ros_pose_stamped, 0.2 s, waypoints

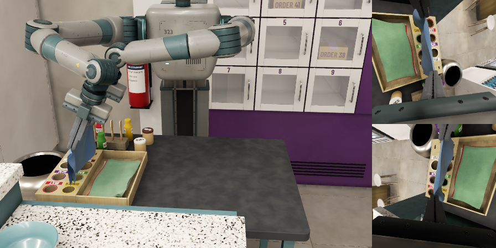R 669 -326 182, -3 -43 -90, 7 90 -44, 2. L 495 -311 185, -3 -43 -90, -8 -90 44, 2. Base. Camera 1724 40 731, -91 -2 -41, -2 100 -1
right_pose: {position: {x: 0.6693, y: -0.3258, z: 0.1824}, orientation: {x: -0.038, y: -0.974, z: 0.223, w: 0.008}}
right_gripper: {position: 0.0018}
left_pose: {position: {x: 0.4954, y: -0.3110, z: 0.1845}, orientation: {x: 0.974, y: -0.041, z: -0.008, w: 0.224}}
left_gripper: {position: 0.0018}
base: {forward: 0.0000, left: 0.0000, turn_left: 0.000}

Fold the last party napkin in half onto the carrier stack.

right_pose: {position: {x: 0.6697, y: -0.3271, z: 0.1821}, orientation: {x: -0.038, y: -0.974, z: 0.223, w: 0.008}}
right_gripper: {position: 0.0000}
left_pose: {position: {x: 0.4952, y: -0.3121, z: 0.1839}, orientation: {x: 0.973, y: -0.041, z: -0.007, w: 0.225}}
left_gripper: {position: 0.0000}
